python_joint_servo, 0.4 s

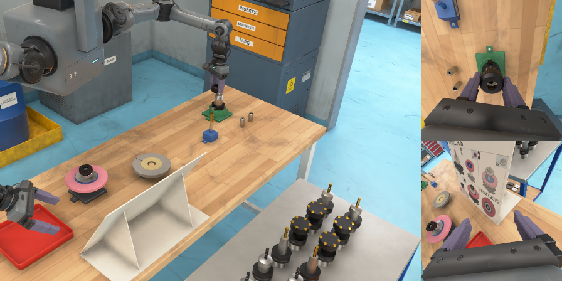R joints 10 120 -82 120 28 30 -103, 280 -469 208, 58 53 -62, 56 -81 -17, 94. L joints 40 83 -48 84 -81 -5 145, 377 608 154, 0 0 -100, -84 55 0, 49. Torso joints 529. Base. Camera 974 -1225 1118, -26 79 -55, 93 36 8
right.servo_j([0.172, 2.096, -1.425, 2.103, 0.488, 0.519, -1.800])
right.gripper.move(0.094)
left.servo_j([0.692, 1.447, -0.837, 1.464, -1.420, -0.079, 2.535])
left.gripper.move(0.049)
torso.move(0.529)
base.move(0.000, 0.000, 0.000)

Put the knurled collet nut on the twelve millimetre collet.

right.servo_j([0.173, 2.102, -1.424, 2.107, 0.488, 0.521, -1.797])
left.servo_j([0.821, 1.417, -0.951, 1.372, -1.428, -0.082, 2.637])
left.gripper.move(0.039)
torso.move(0.526)
